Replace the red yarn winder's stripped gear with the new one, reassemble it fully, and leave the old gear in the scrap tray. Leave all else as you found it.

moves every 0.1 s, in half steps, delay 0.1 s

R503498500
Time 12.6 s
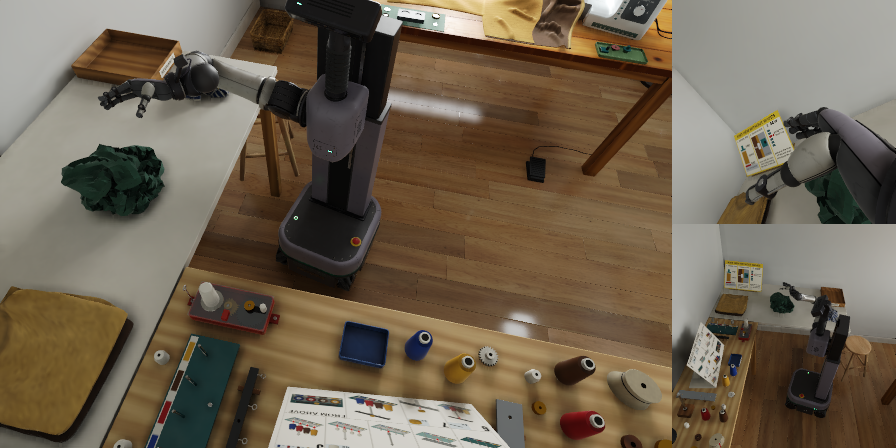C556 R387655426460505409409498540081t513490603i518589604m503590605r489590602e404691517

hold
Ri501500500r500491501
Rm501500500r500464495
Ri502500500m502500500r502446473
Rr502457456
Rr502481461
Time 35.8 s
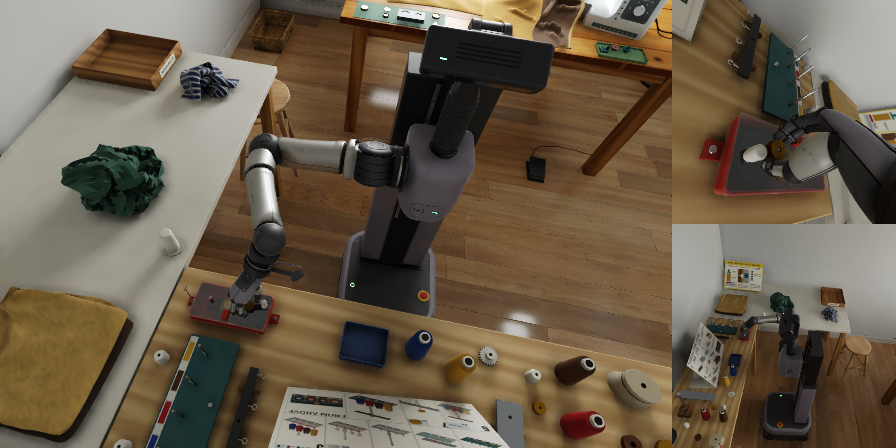C556 R460725338501600501425501434026t514520604i521559605m505559605r492534551e464689430

R501498498499542502500t499505500
R502500501500470500500t500506499i499498499m500497499
R500500503501414498500t501512496i499496498m500494497r500500498
R500498503500378500500t501514496i499495498m500493497
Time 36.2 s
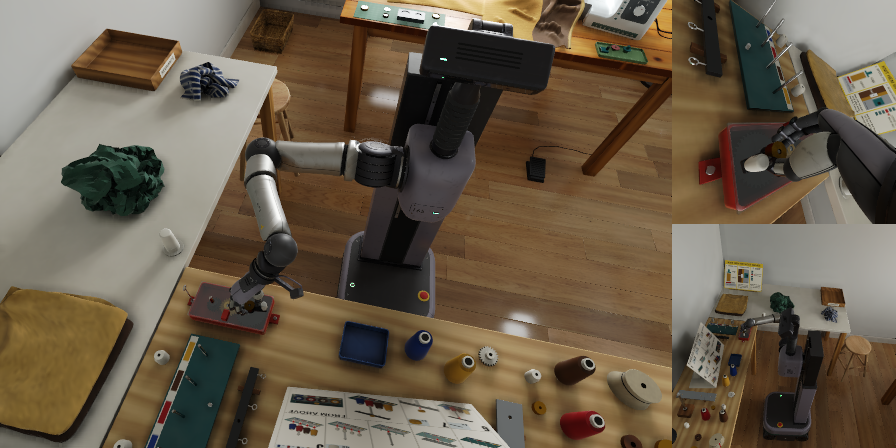C556 R460725338500600501415500447018t513524605i520554605m505555606r492534556e463686423

R500498503500366500500t501515495i499493498m499492497r500500497
R500496503497362500500t500518493i499491497m499490496
R499498502497362500500t500519493r500500498
R497496500496362499500t500520492i498489496m500488495r500500498
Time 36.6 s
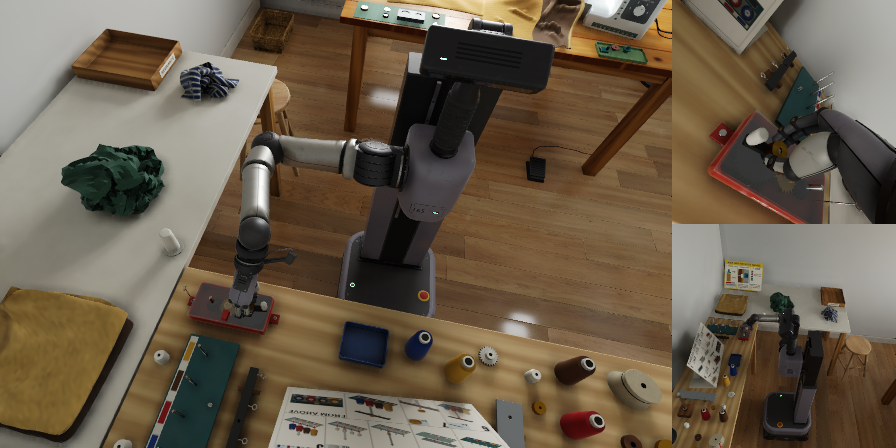C556 R460725338500600502477502403016t514526604i520554605m505555605r492534552e465692434

R497496500496370499500t500515495i499491497m500491496
R498496499496408499500t500505499i500497499m500497499r500500501
R498496499497460500500t500499500i500501500m500501500
R501496498500530500500t500498500i500503500m500503500
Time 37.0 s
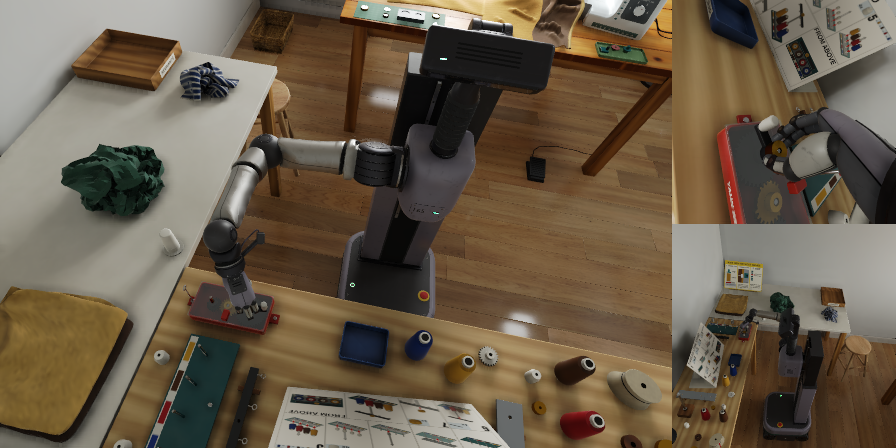C556 R460725338500600500543500410017t515525604i520554605m505555605r492534552e464690430

R501498498500584500500t499498500i500503500m500504500
R503498500500620500500
R504498498499632502500m500501500
R502496497497638500500
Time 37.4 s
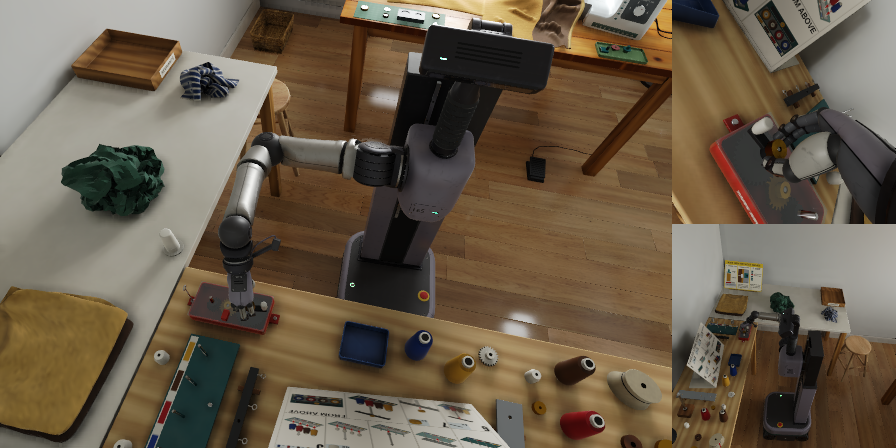C556 R459725339500600501497501400023t514523604i521558605m505559605r492534552e465692434

R501496496497638500500
R501496496497638500500t499499500i499501500r500500501
R501498496497632500500t498503500i499496500m500496500r500500503
R501498498499594502500m500495500
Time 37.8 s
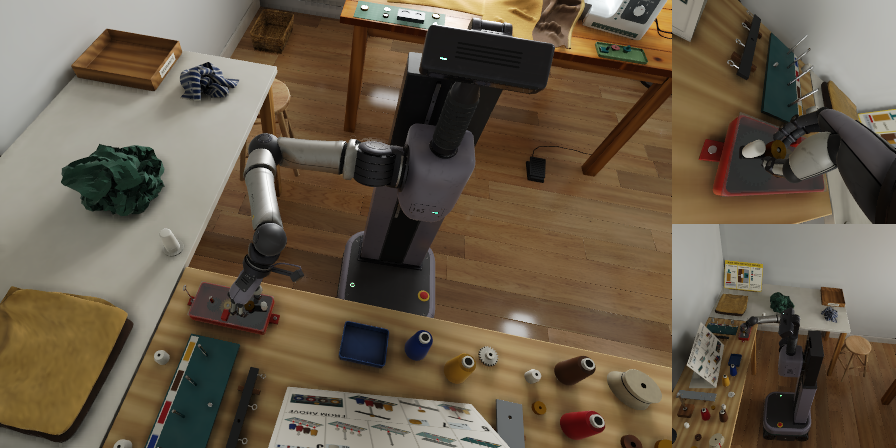C556 R460725338501600501425501433023t514522604i520558605m505559605r492534553e464689430

R501496498499542502500i500496500
R500498500500470500500t501508498m500498499
R502498501500414500500t502517495i499495498m500495497r500500497
R500498503500378500500t503523491i499492497m500492496
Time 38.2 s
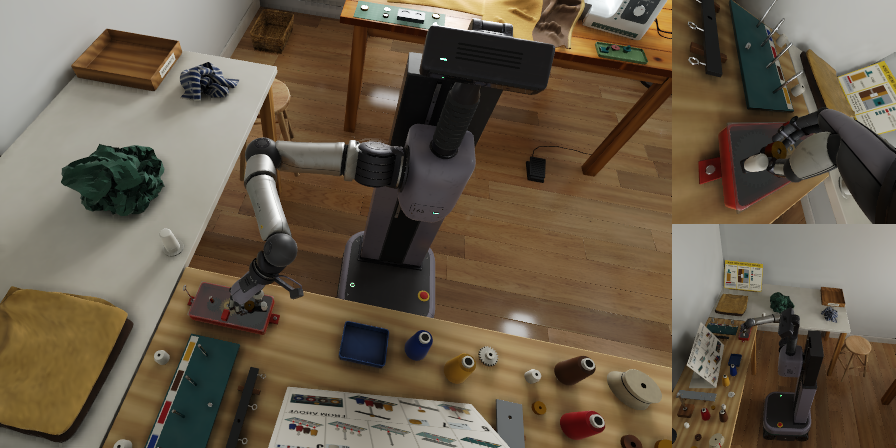C556 R460725338500600501415501448019t513523605i520554605m505555605r492534555e463686423

R500498503499366502500
R499496502497362500500t502521492i499489497m500490496r500500498e509518545
R497496500497362500500t501520493m500489496r500500498
R497496500498362499500r500500498
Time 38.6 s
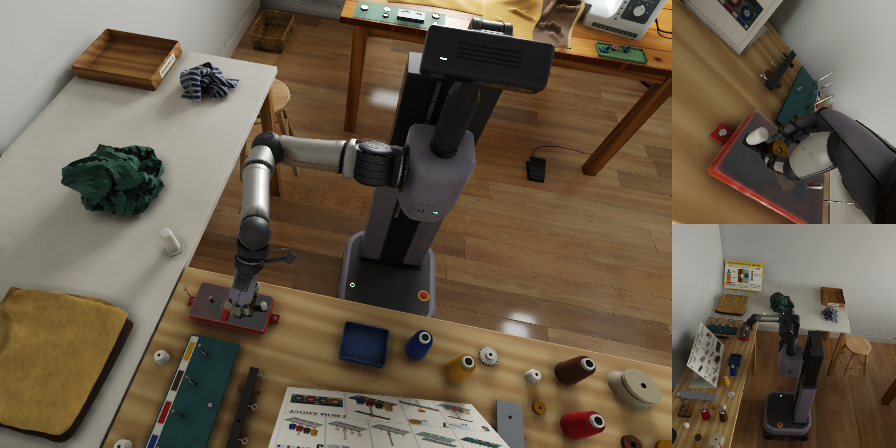C556 R460725338500600502477502403016t514526604i520554605m505556605r492534552e465692434

R498496499496370499500t500515495i498492497m499492497
R500496497496408499500t500505498i499497499m500497499r500500501
R500496497496458499500t500499500i500501500m500501500
R501496498500528500500t500499500i500502500m500503500
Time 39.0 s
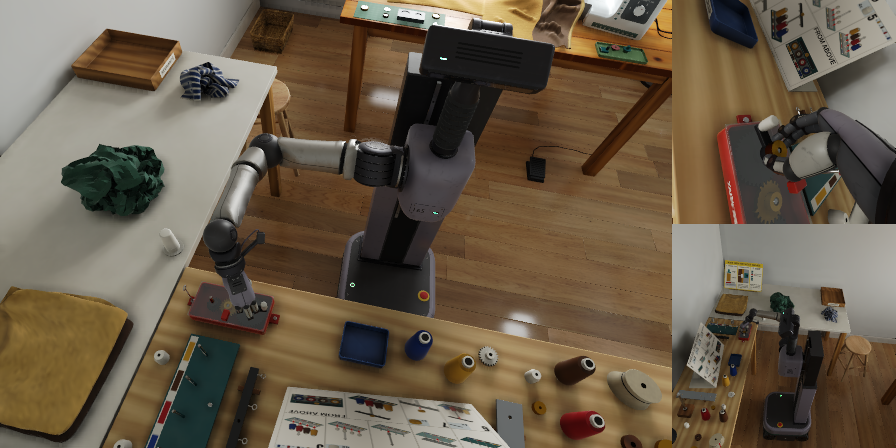C556 R459725338500600500543500410018t515525604i520555605m505556605r492534551e464690430

R501498498500584500500t499498500i500503500m500504500
R503498500500620500500m500502500
R504498498497634500500m500499500
R502496497497638500500
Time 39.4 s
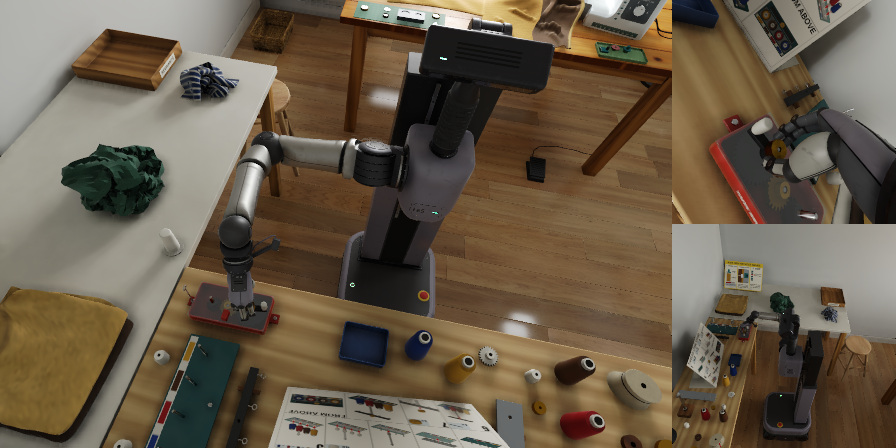C556 R459725338500600501497501400023t514523604i520558605m505559605r492534552e465691434

R501496496497638500500m500499500
R501496496499638502500
R501498496499632502500t499503500i500497500m500497500r500500504
R502498497499594502500i500496500m500496500
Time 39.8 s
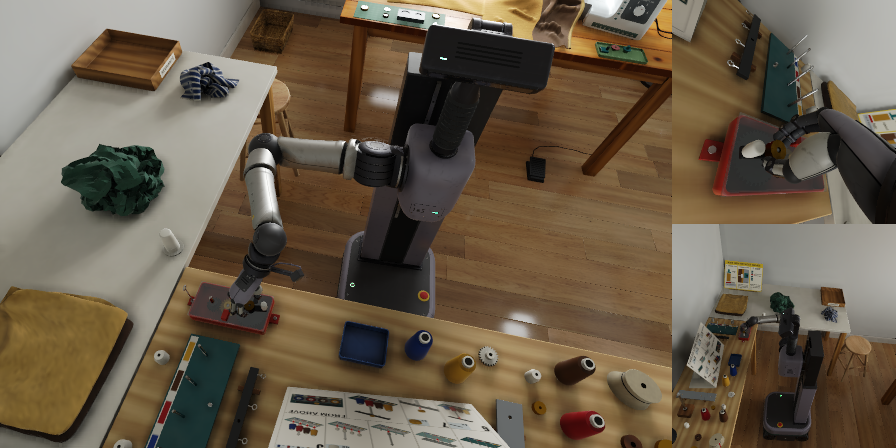C556 R460725338500600501425501434023t514522604i520558605m505558605r492534552e464689430

R501498498499542502500t499501500i500498500m500498500
R500498500500470500500t501507498i499498499m500498499r499500500
R500498503500414500500t502516495i499495498m500494497r500500497
R500498503498378499500m500495498
